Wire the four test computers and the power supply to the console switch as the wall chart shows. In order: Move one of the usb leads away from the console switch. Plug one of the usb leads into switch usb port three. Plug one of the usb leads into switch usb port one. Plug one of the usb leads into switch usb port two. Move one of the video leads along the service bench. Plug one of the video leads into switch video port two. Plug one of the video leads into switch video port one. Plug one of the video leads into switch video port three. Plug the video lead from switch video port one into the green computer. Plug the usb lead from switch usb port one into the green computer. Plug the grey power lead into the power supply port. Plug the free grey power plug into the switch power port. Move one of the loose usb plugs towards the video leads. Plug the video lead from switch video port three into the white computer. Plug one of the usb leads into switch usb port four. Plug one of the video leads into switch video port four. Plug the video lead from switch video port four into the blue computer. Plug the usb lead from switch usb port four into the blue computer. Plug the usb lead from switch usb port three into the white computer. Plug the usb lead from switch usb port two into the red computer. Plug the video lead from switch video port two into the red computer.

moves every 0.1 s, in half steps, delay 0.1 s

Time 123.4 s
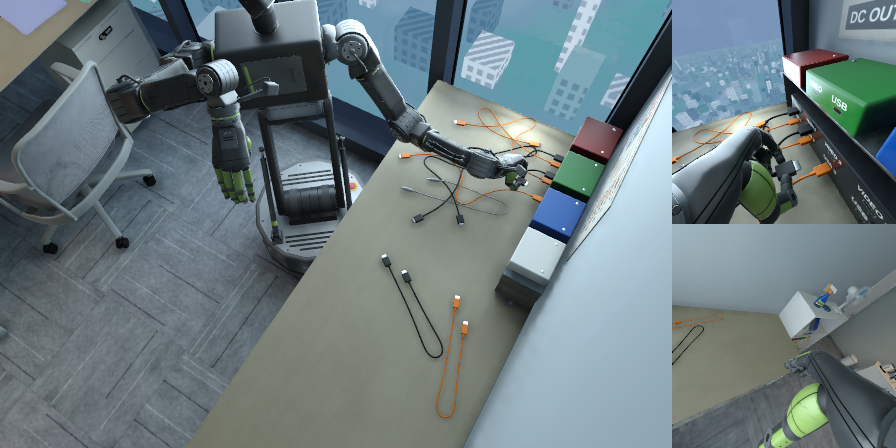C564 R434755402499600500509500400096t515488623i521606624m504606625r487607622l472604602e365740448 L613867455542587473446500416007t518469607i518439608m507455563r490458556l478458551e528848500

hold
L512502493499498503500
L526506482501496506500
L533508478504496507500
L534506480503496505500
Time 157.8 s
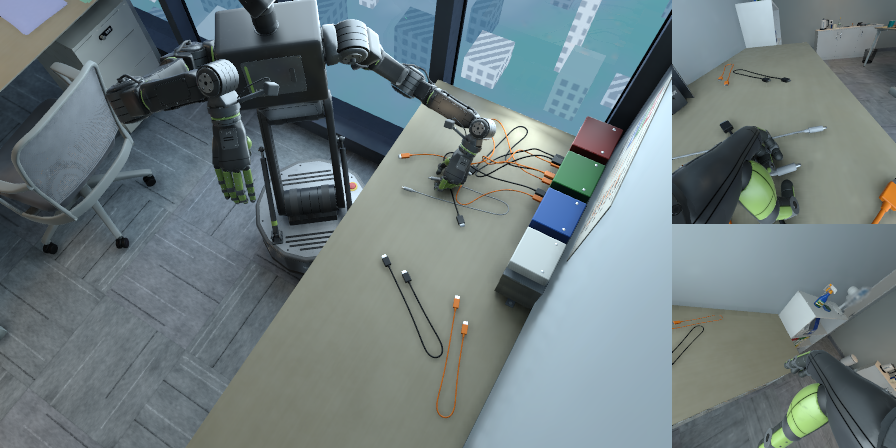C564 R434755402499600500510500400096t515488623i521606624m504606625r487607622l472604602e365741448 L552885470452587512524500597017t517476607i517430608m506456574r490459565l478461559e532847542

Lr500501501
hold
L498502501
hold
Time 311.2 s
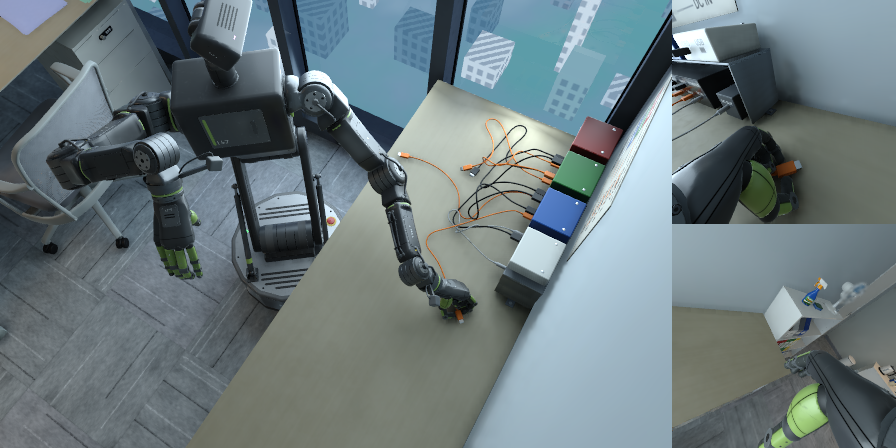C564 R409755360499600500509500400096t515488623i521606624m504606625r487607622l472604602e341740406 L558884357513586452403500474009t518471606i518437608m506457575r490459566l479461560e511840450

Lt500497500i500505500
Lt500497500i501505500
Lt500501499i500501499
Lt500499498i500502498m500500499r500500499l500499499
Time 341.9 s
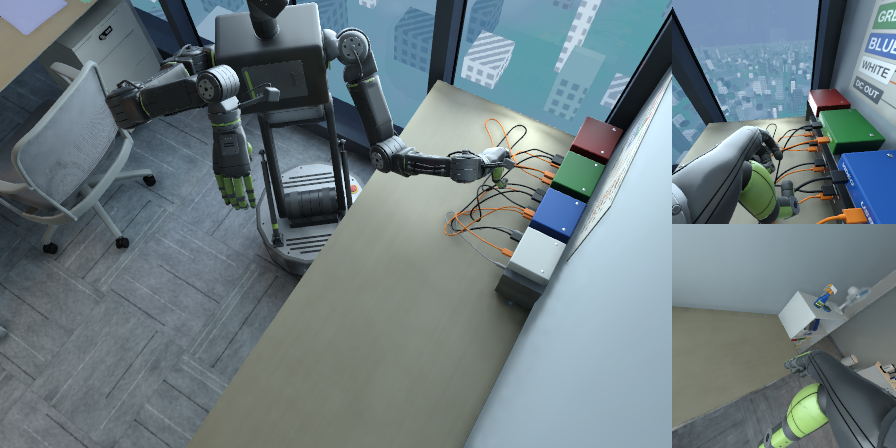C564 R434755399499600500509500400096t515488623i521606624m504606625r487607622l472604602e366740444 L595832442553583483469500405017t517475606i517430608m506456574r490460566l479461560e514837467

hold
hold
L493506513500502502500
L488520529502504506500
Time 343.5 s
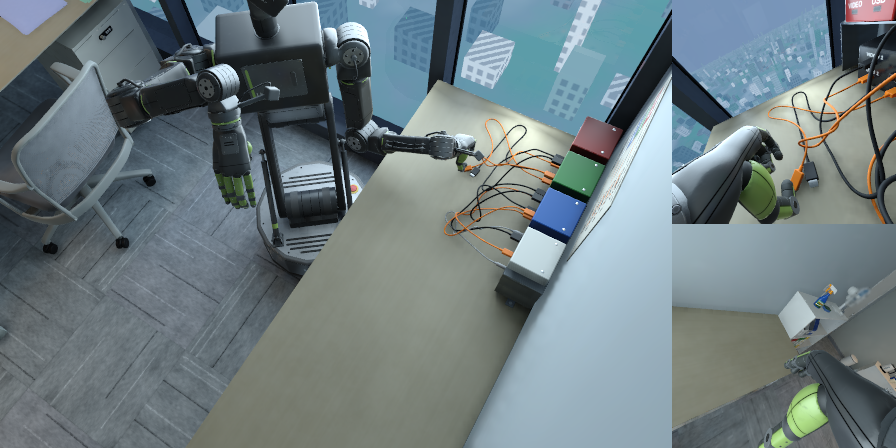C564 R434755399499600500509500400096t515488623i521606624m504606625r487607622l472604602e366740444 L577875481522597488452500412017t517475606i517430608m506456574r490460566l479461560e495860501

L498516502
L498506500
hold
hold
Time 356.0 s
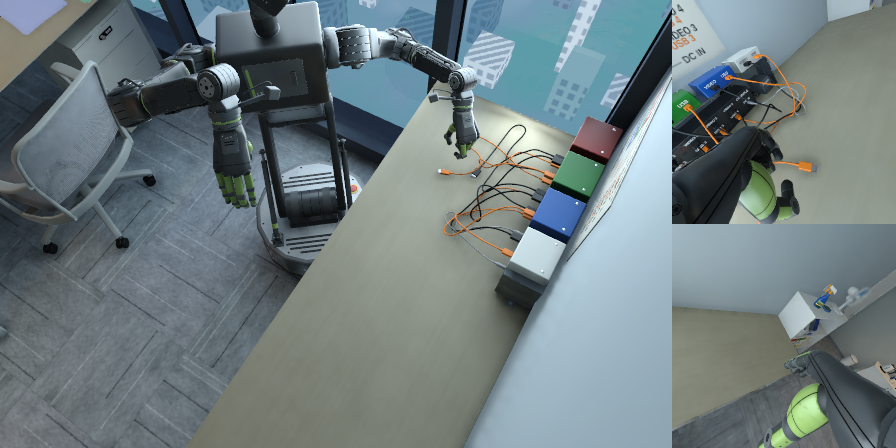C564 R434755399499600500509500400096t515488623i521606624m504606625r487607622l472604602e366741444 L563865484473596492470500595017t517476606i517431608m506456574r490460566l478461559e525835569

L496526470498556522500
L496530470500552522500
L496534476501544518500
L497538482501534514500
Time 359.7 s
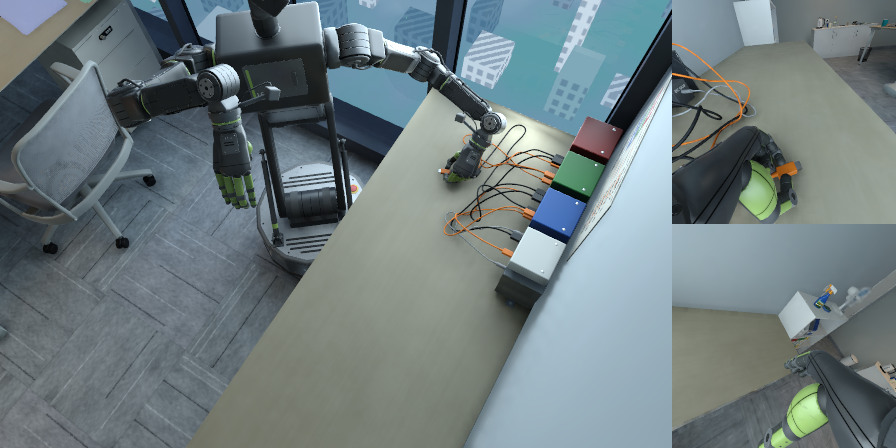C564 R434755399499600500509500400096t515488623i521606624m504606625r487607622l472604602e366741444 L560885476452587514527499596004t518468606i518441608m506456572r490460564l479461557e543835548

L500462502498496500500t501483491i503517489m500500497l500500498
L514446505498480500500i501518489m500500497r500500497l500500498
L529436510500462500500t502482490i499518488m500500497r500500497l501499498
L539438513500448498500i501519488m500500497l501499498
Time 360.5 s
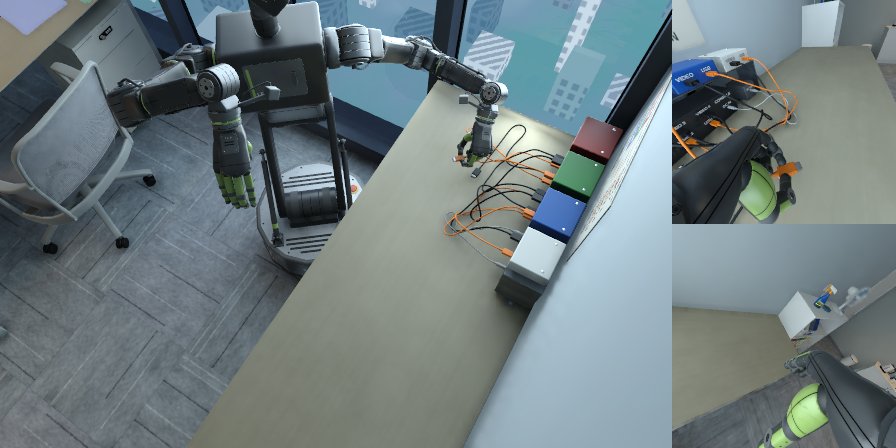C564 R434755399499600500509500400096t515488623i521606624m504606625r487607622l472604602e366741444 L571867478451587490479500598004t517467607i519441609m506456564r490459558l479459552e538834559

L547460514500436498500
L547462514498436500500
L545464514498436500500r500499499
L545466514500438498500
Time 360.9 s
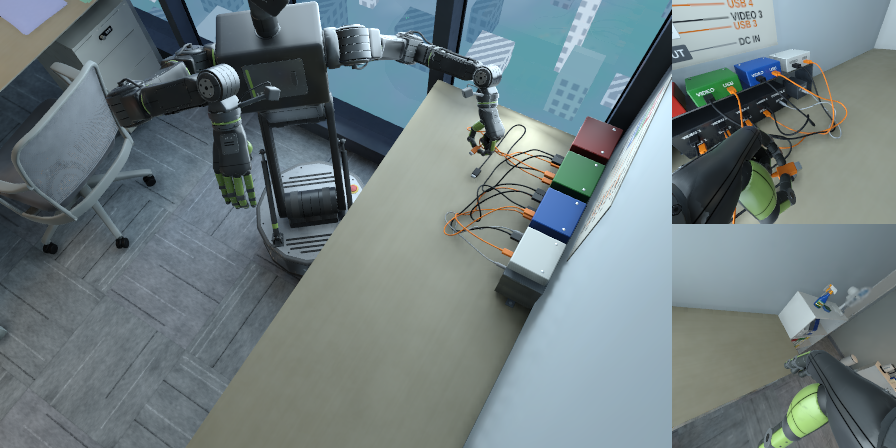C564 R434755399499600500509500400096t515488623i521606624m504606625r487607622l472604602e366741444 L582859480461587468437500578004t517467607i518441609m506455562r490459557l478458551e532834565

L545468512500438498500
L543472511500440500500
L541474511500442500500
L539476511500444500500
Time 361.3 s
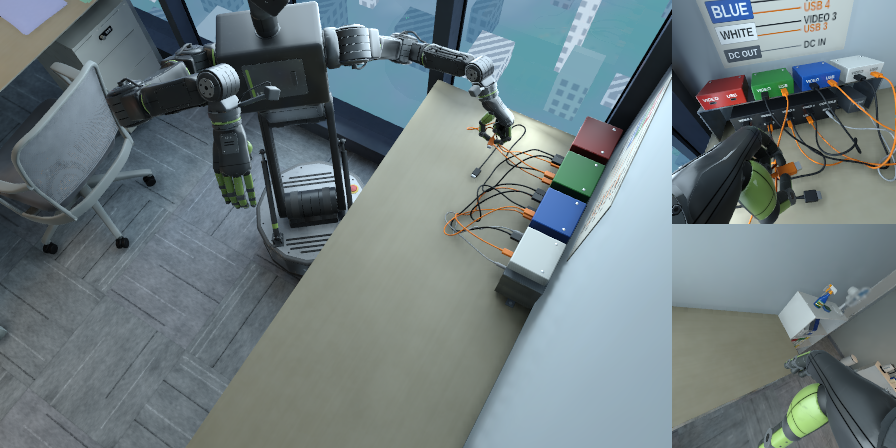C564 R434755399499600500509500400096t515488623i521606624m504606625r487607622l472604602e366741444 L593853482480587454409500541004t517467607i518441609m506455562r490458556l478458551e529836566

L539478511500444498500
L539480509500446498500
L539482509500444500500
L541484511502442500500
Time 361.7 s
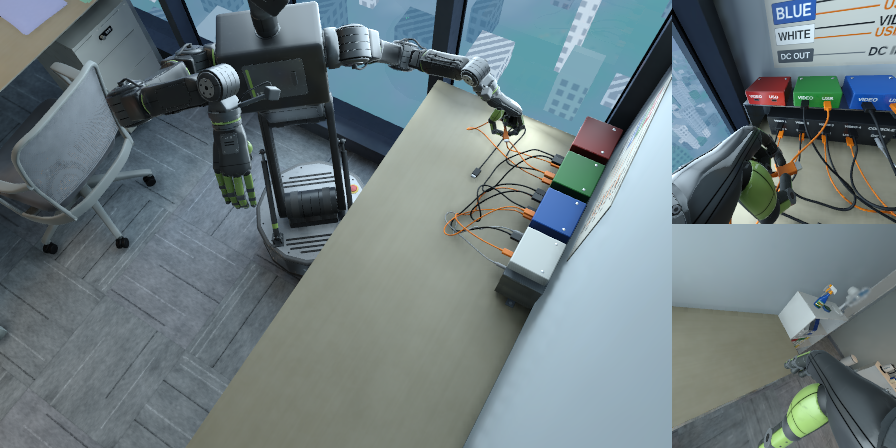C564 R434755399499600500509500400096t515488623i521606624m504606625r487607622l472604602e366741444 L603848484500586449400500500004t517467607i518441609m506455562r490458556l478458551e530840560

L543482511502440500500
L545484508500440500500
L549486508500436500500
L551490506502436500500e551486438
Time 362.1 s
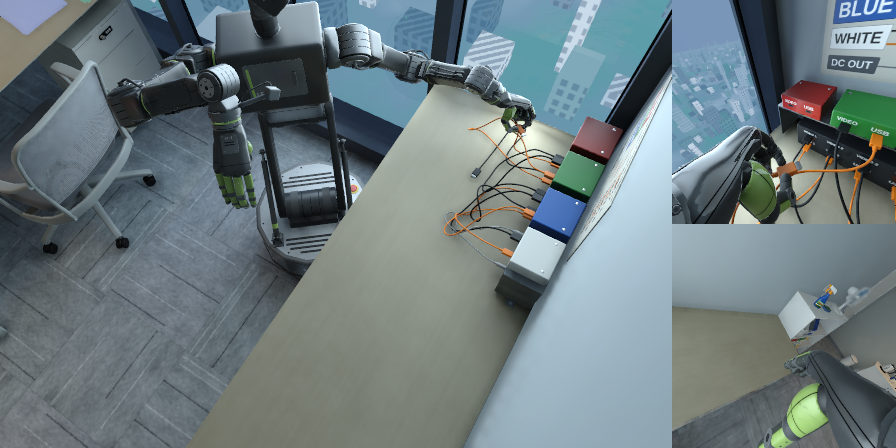C564 R434755399499600500509500400096t515488623i521606624m504606625r487607622l472604602e366741444 L613845487521586454410499457004t517467607i518441609m506455562r490458556l478458551e536842549

L554492502502440500500e553476438
L556496497502448498500
L550498494502460498500
L534502493500478500500
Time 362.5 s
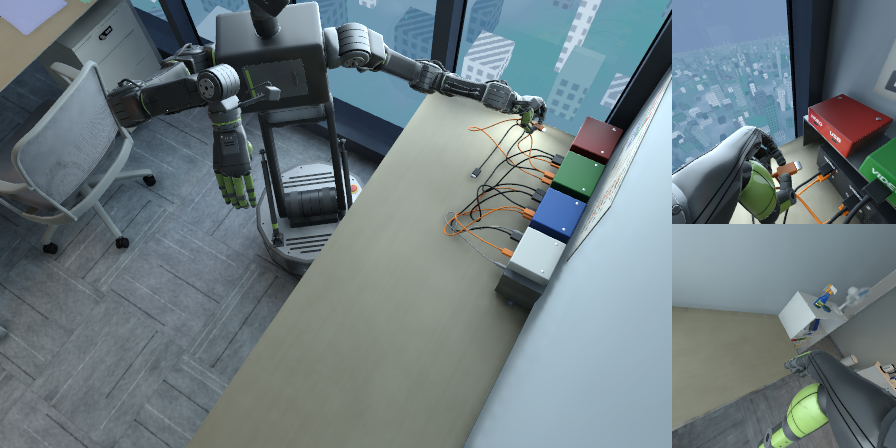C564 R434755399499600500509500400096t515488623i521606624m504606625r487607622l472604602e366741444 L626844487539586468437499423004t518467607i518441609m506455562r490458556l478458551e546838535

L518502495500490500500
L508502497
L502498500
hold
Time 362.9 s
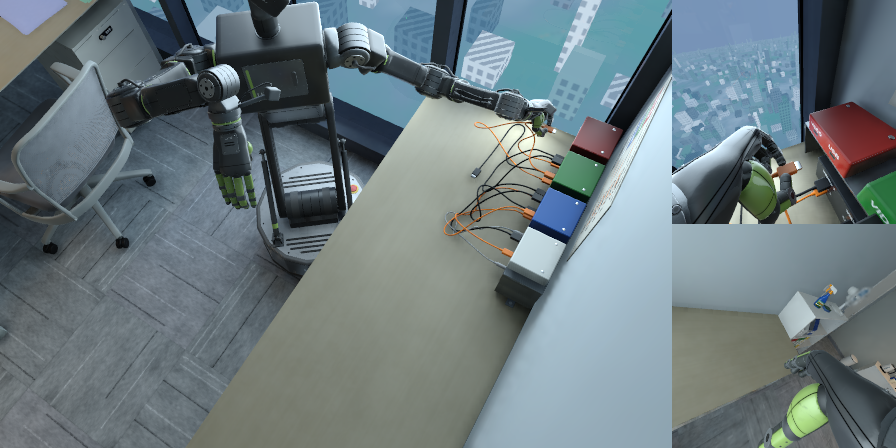C564 R434755399499600500509500400096t515488623i521606624m504606625r487607622l472604602e366741444 L632845486542587473446500416004t518467607i518441609m506455562r490458556l478458551e550835530

hold
hold
hold
hold
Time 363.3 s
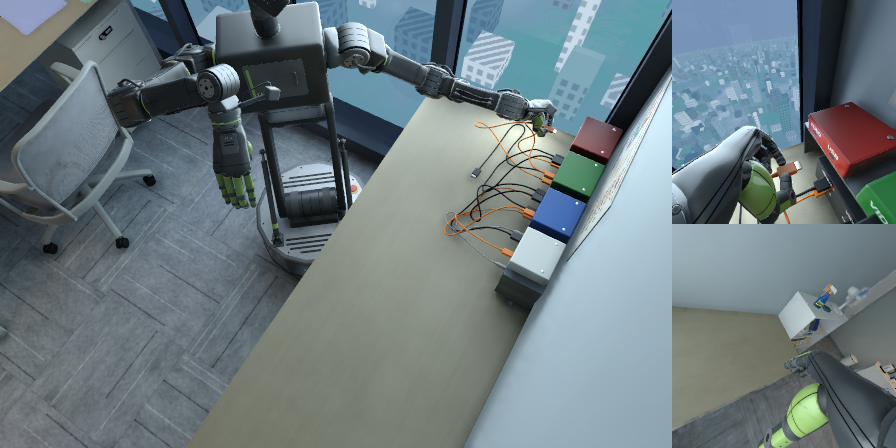C564 R434755399499600500509500400096t515488623i521606624m504606625r487607622l472604602e366741444 L632845486542587473446500416004t518467607i518441609m506455562r490458556l478458551e550835529

hold
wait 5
L512500495498500500500
L527504486
L532506479498502500500
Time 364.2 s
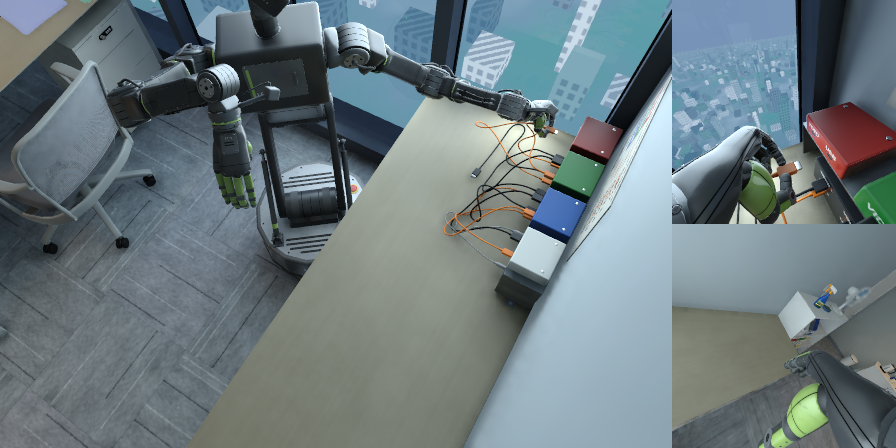C564 R434755399499600500509500400096t515488623i521606624m504606625r487607622l472604602e366741444 L634846485542586472446499416004t518467607i518441609m506455562r490458556l478458551e550835529

L530506479
L527500484
L519498488498500500500
L511496493
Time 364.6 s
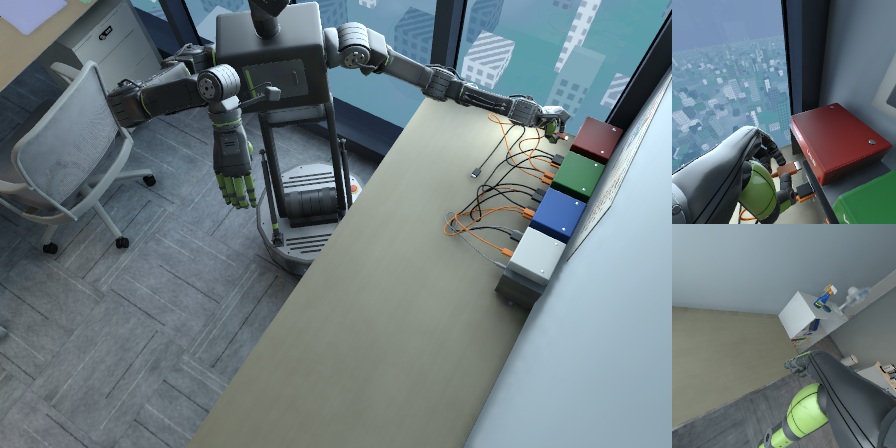C564 R435755399499600500509500400096t515488623i521606624m504606625r487607622l472604602e366741444 L641847480541586471445498417004t518467607i518441609m506455562r490458556l478458551e553831524

L508496495
L504496498
hold
hold
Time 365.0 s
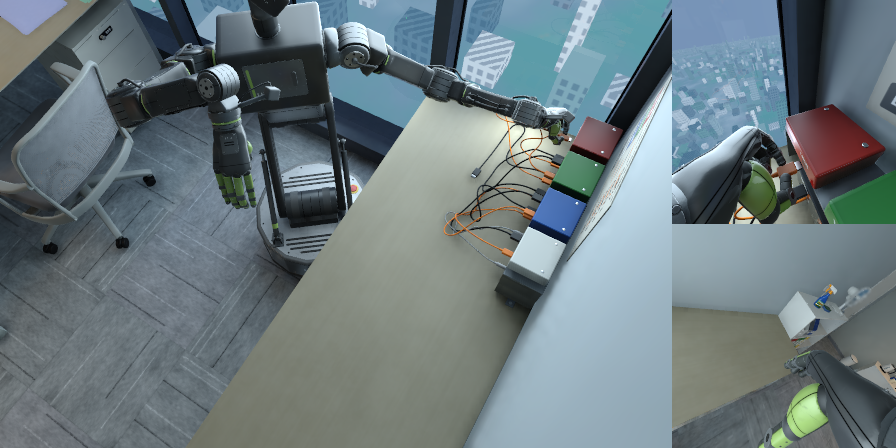C564 R434755399499600500509500400096t515488623i521606624m504606625r487607622l472604602e366741444 L643847479541586471445498417004t518467607i518441609m506455562r490458556l478458551e555830522

L498496502
hold
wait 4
L500498500
L504498500502500500500
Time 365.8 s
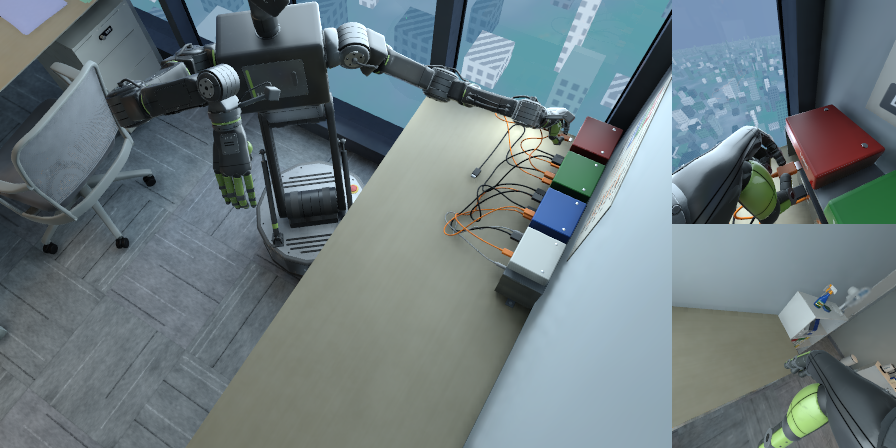C564 R434755399499600500509500400096t515488623i521606624m504606625r487607622l472604602e366741444 L643847479541586471445498417004t518467607i518441609m506455562r490458556l478458551e555830522

L504498498e508488497
L504496498
L502498500
L502498498
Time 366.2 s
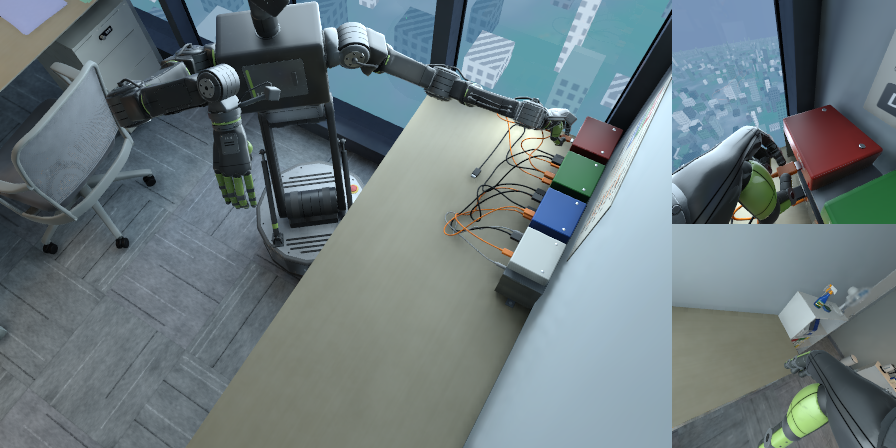C564 R434755399499600500509500400096t515488623i521606624m504606625r487607622l472604602e366740444 L644847478541587471445499417004t517467607i518441609m506455562r490458556l478458551e556828521

hold
L502496500
hold
hold
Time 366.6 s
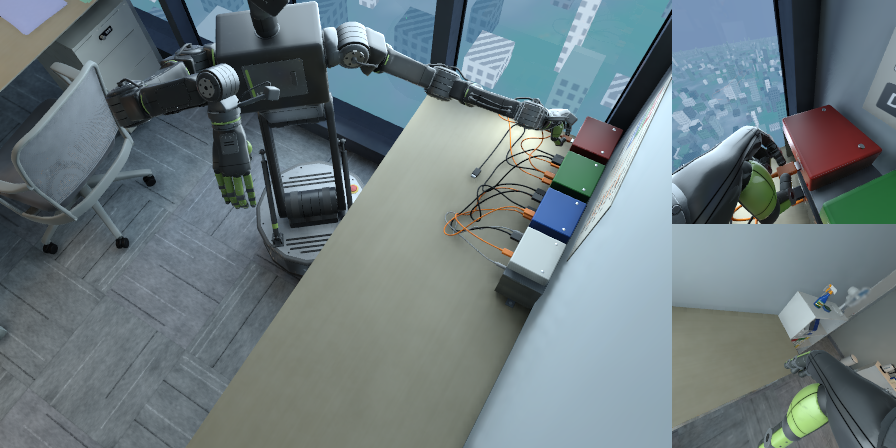C564 R434755399499600500509500400096t515488623i521606624m504606625r487607622l472604602e366740444 L644847478541587471445499417004t517467607i518441609m506455562r490458556l478458551e556828521

L502496500500498500500t503478486i505522484r500499500
L502496498t504475484i506525482
L504496496500494500500t504475483i506525481
L505496494500492500500
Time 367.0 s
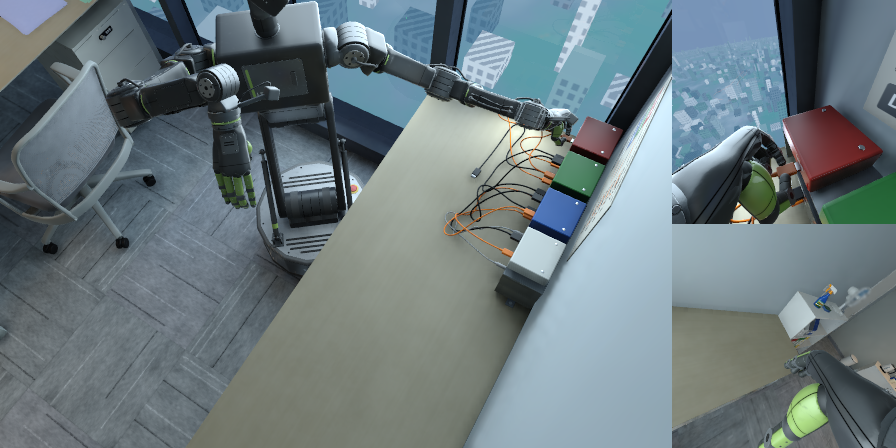C564 R434755399499600500509500400096t515488623i521606624m504606625r487607622l472604602e366740444 L645847478541587472446499416004t517467607i518441609m506455562r490457556l478458551e556827520

L509496489500490500500
L511496489498490500500
L511496489498492498500
L513496487
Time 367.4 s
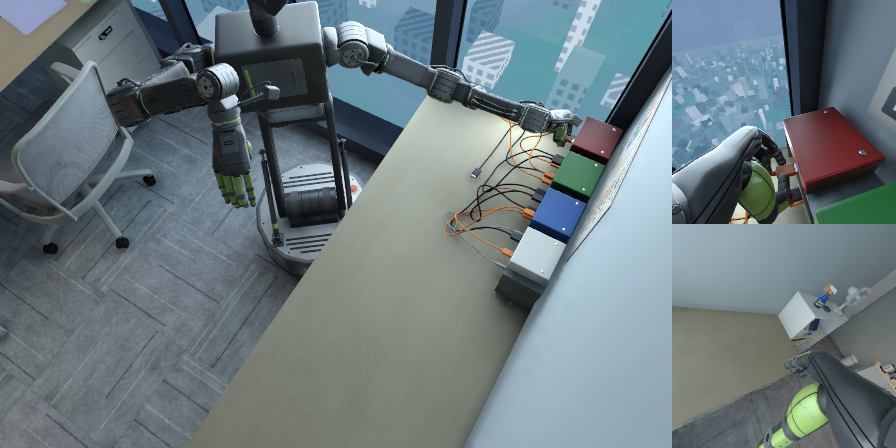C564 R434755399499600500509500400096t515488623i521606624m504606625r487607622l472604602e366740444 L646847478542587475452498412003t514466606i518440610m506455562r490457556l478458551e557825516

L513498487
L511496489
L511496491
hold
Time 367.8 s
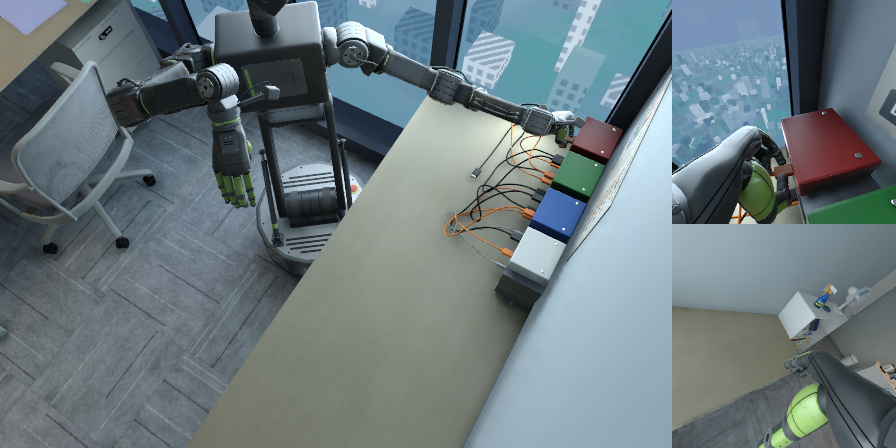C564 R434755399499600500509500400096t515488623i521606624m504606625r487607622l472604602e367740444 L647847476543587476454498411003t513466606i518440610m506455562r490457556l478458551e558824514

hold
hold
L506496496t507479487i506524482m500500501
L502496498t506490495i503511491m500501505r500500503l501501503
Lt504505499i500495496m500502508r500502507l501503505
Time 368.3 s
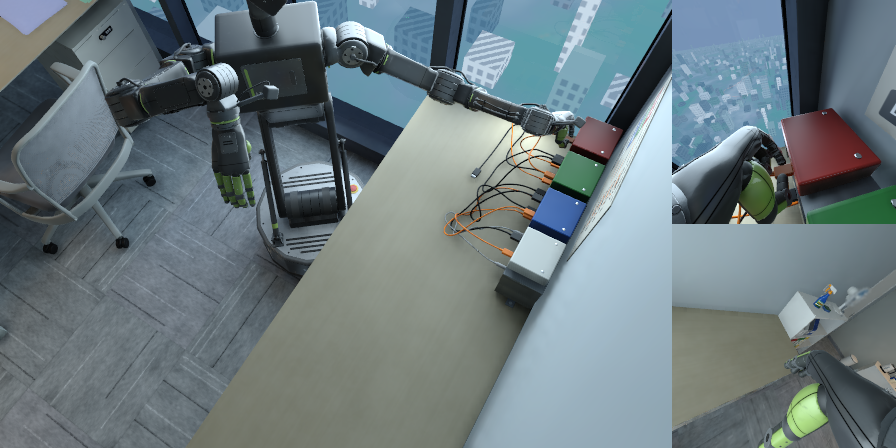C564 R434755399499600500509500400096t515488623i521606624m504606625r487607622l472604602e366740444 L647847476543587476454498411003t513466606i518440610m506455563r490457556l478458551e558824514

L502496496500500500500t503511502i499489498m500500506r500502508l500502504
Lt502512503i498488499m500500506r500502506
L494494502t500509502m500500505r500501503l500500502
L489484509t500503500i499497500r500500502
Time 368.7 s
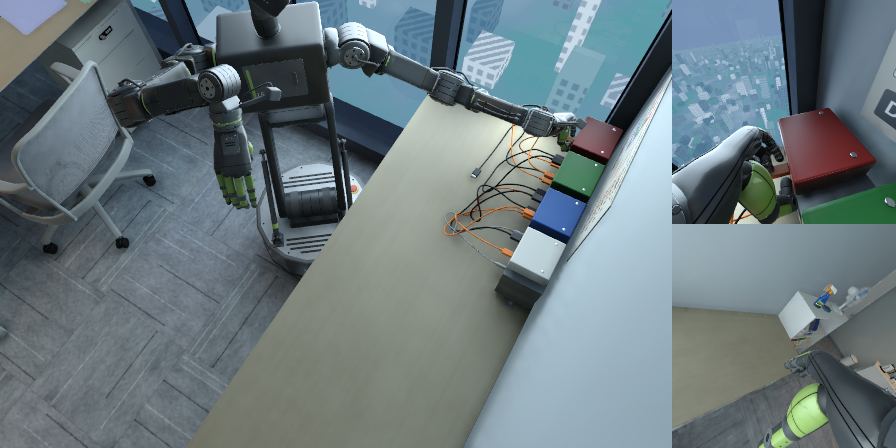C564 R435755399499600500509500400096t515488623i521606624m504606625r487607622l472604602e366740444 L648847475543587476454498411016t517474607i517431607m506456570r490459564l478461556e558824514

L481474514t501501498i500501500r500500502
L468458521500502500500t500500499l500500502
L456450526502506502500i500501500
L444464527507524509500l500500502
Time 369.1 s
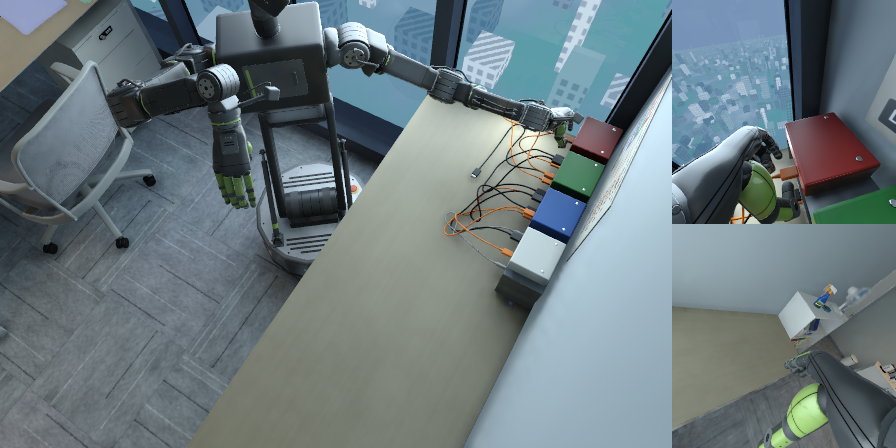C564 R434755399499600500509500400096t515488623i521606624m504606625r487607622l472604602e366740444 L644842478543587475453498412020t517478606i517429607m506457574r490460566l479461558e557825517

L438488523514542519500
L437506521518552523500e487514557
L443516517522558522500
L445522514524560522500
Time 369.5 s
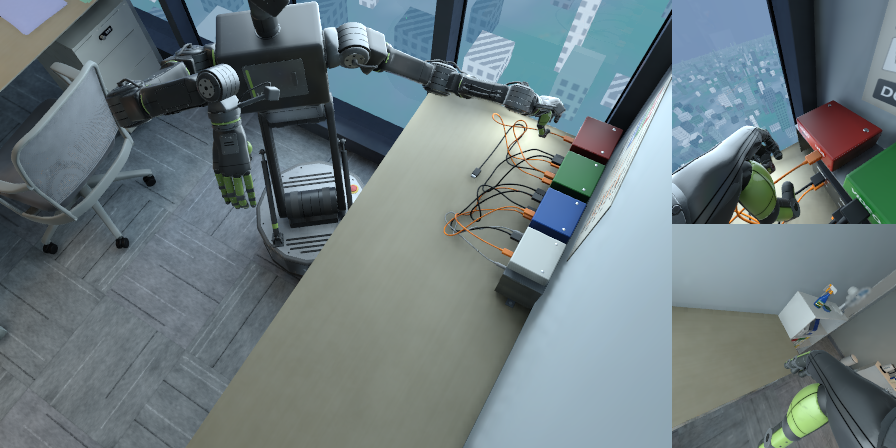C564 R434755399499600500509500400096t515488623i521606624m504606625r487607622l472604602e366741444 L631839483527593474432500427020t517478606i517429607m506457574r490460567l478461560e554829528

L447524510526558518500
L445526508525560514500
L444528506523562508500e478506552
L442532505516564505500e469512559
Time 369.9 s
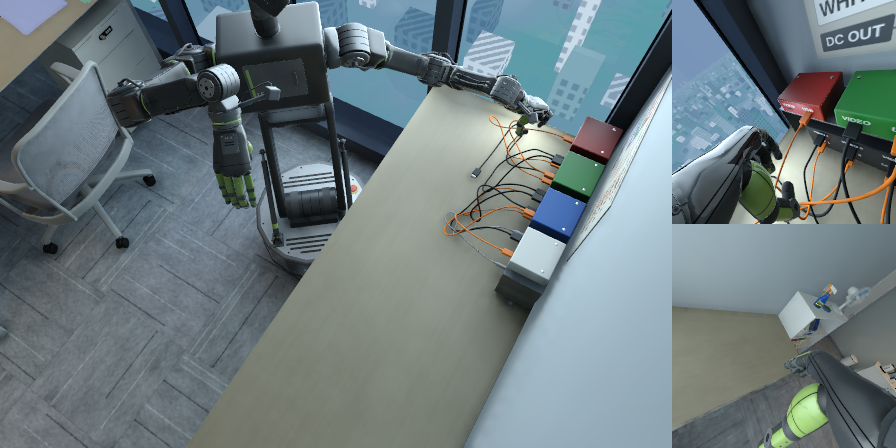C564 R434755399499600500509500400096t515488623i521606624m504606625r487607622l472604602e366741444 L619845485505599486407500464020t517478606i517429607m506457574r490460567l478461560e551832539

L440536501508564501500e458518558
L435542493496564500500e446526556
L435546487484562503500
L440548483473556508500
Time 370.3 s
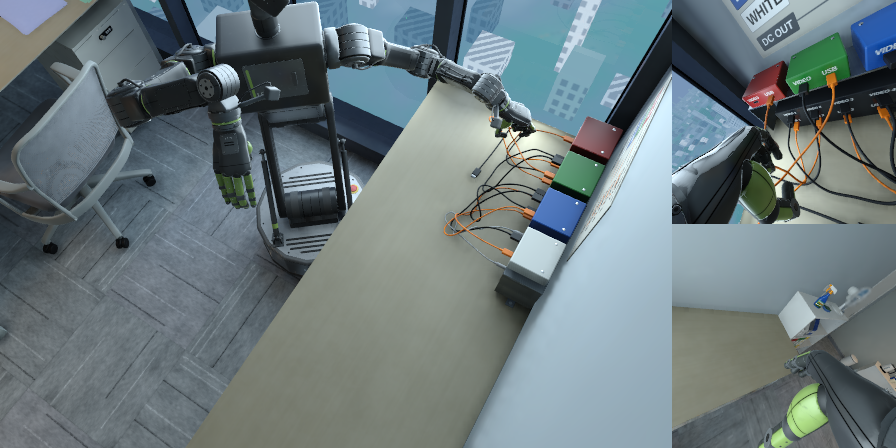C564 R434755399499600500509500400096t515488623i521606624m504606625r487607622l472604602e366741444 L606854485499600492401500511020t517478606i517429607m506457574r490460567l478461560e542835551

L448548478465548513500
L456548477463540515500
L460550479467536517500
L465558483471530516500
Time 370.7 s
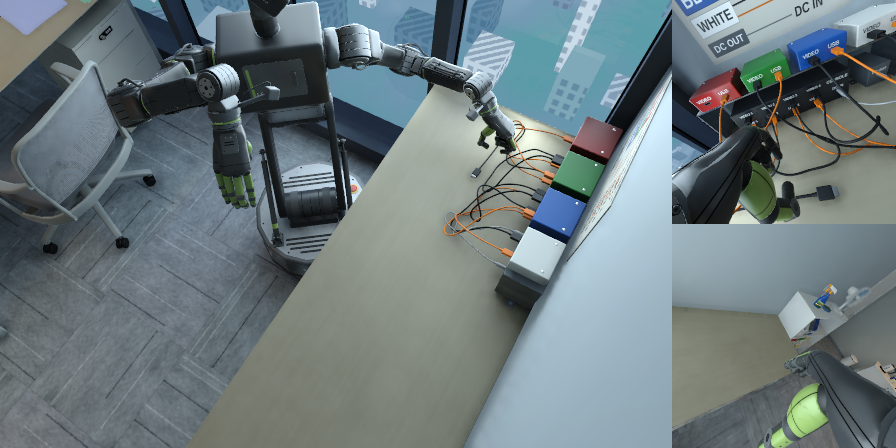C564 R434755399499600500509500400096t515488623i521606624m504606625r487607622l472604602e366741444 L594864480486595473412500547020t517478606i517429607m506457574r490460567l478461560e529841558

L469564486475524516500
L477556492485516511500
L490536497
L496518498498502500500
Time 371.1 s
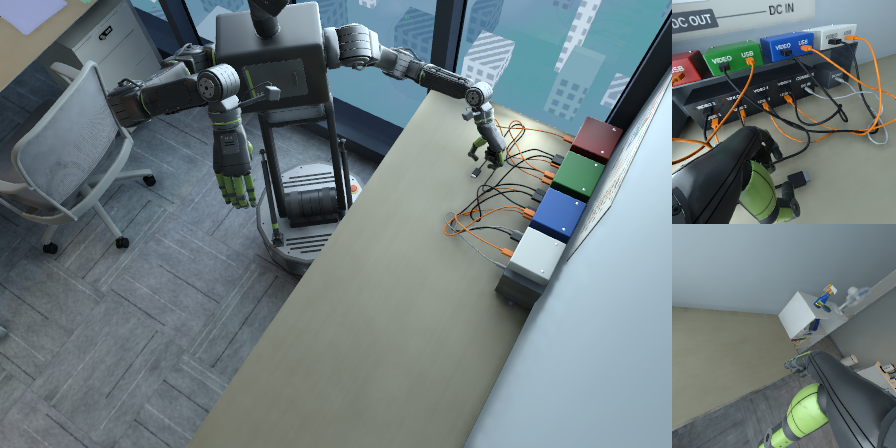C564 R434755399499600500509500400096t515488623i521606624m504606625r487607622l472604602e366741444 L587876476470587462422500563020t517478606i517429607m506457574r490460567l478461560e525844558

L498506500
L498500502
hold
hold
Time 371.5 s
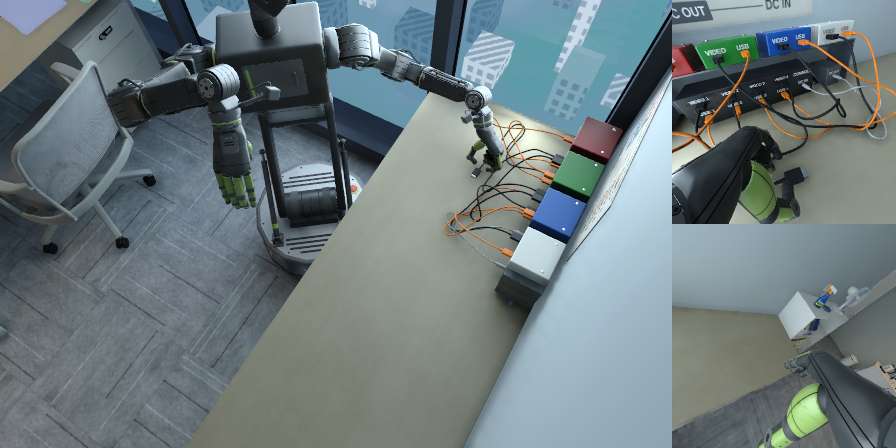C564 R434755399499600500509500400096t515488623i521606624m504606625r487607622l472604602e366741444 L586879475469587461423501563020t517478606i517429607m506457574r490460567l478461560e524845557

L490504499500502502500
L484510495500504502500
L486514495
L492514499
L496516500
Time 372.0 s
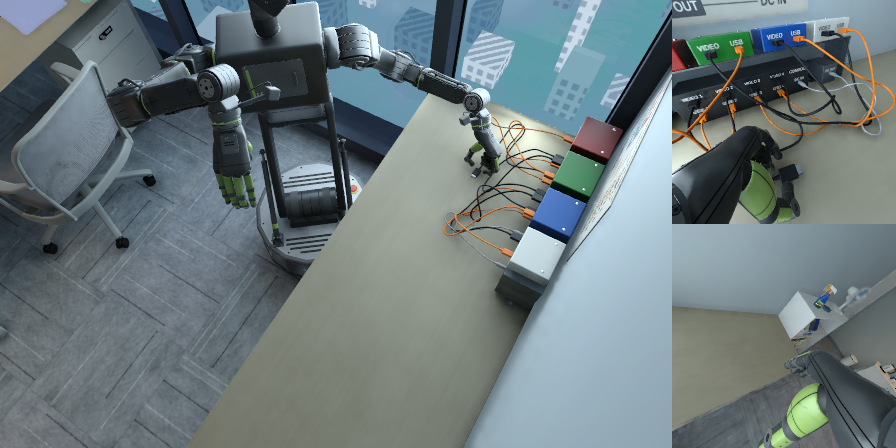C564 R434755399499600500509500400096t515488623i521606624m504606625r487607622l472604602e366741444 L584882475468587462424500565020t517478606i517429607m506457574r490460567l478461560e523846557

L496516502
L498512502
L498506502
L498502502
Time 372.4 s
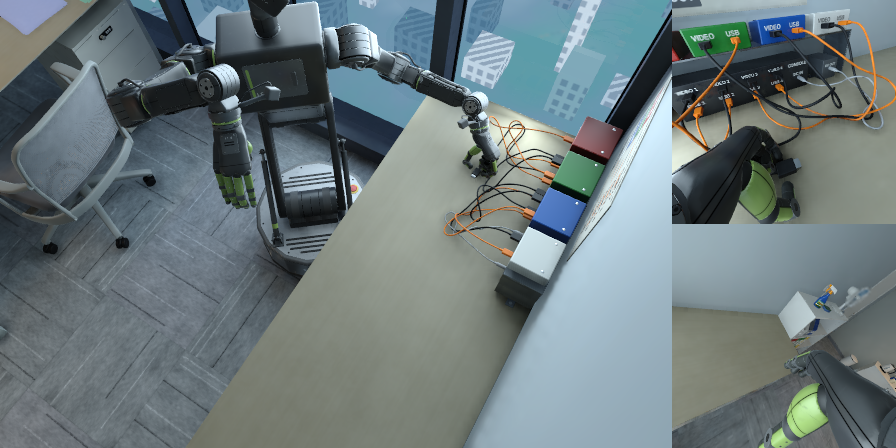C564 R434755399499600500509500400096t515488623i521606624m504606625r487607622l472604602e366741444 L584885475467586462424500565020t517478606i517429607m506457574r490460567l478461560e522847556

Lt500499500
hold
Li500499501
Lt500495500i500504501
L500498500
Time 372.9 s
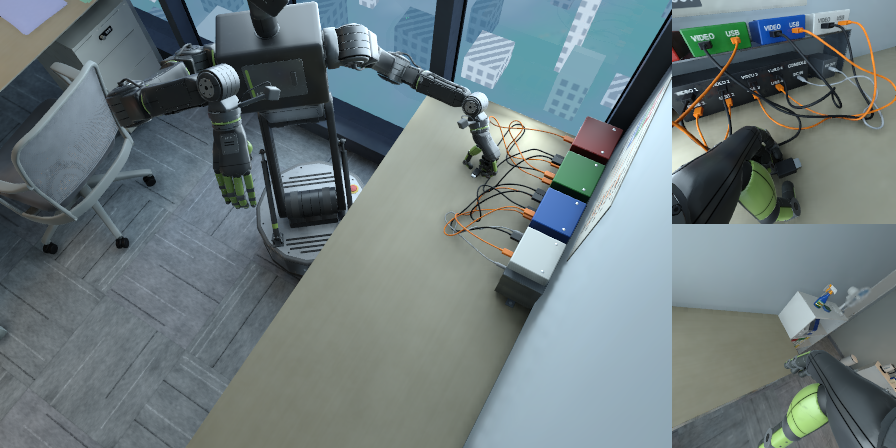C564 R434755399499600500509500400096t515488623i521606624m504606625r487607622l472604602e367741444 L584885475468587462424500565019t517477606i517429607m506457574r490460567l478461560e522847556

L500494500i500505500
L498494500500498502500t500498500i501505500
L498494500500498500500t500498500i501505500
Li500505500
